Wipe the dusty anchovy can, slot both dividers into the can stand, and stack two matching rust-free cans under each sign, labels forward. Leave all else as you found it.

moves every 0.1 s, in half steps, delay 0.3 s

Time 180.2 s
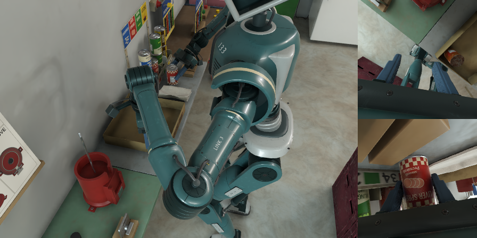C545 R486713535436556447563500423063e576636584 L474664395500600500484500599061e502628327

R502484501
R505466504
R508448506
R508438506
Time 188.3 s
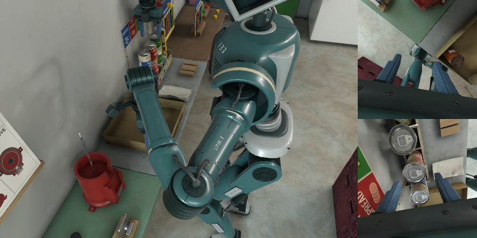C545 R469663542500600500596500473065e531628578 L474664395500600500484500599061e502627327

R596500474e561500519
R591500474e553504513
R570500481e541500509
R545502487e529496505
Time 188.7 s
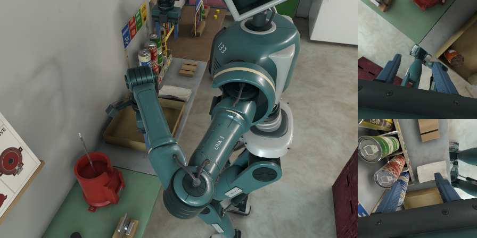C545 R490663536499600500596501473065e544628583 L474664395500600500484500599061e502628327

R523502493
hold
hold
hold
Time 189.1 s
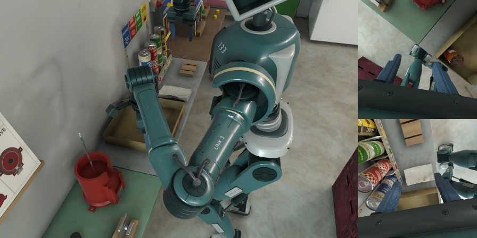C545 R501663533499600500596501473065e551628584 L474664395500600500484500599061e502628327

hold
hold
hold
hold
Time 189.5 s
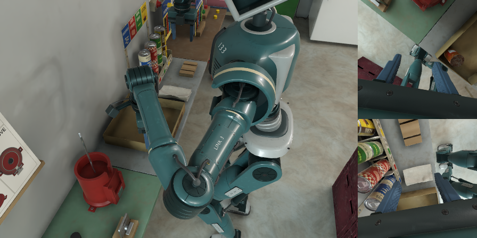C545 R501663533500600500596500473065e551628584 L474664395500600500484500599061e502628327

hold
hold
hold
hold
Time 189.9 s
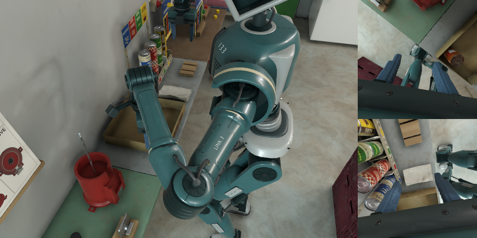C545 R501663533500600500596500473065e551628584 L474664395500600500484500599061e502628327

hold
hold
hold
hold
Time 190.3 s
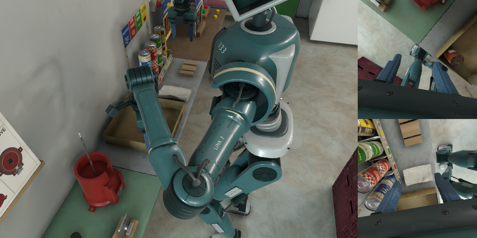C545 R501663533500600500596500473065e551628584 L474664395500600500484500599061e502628327

done
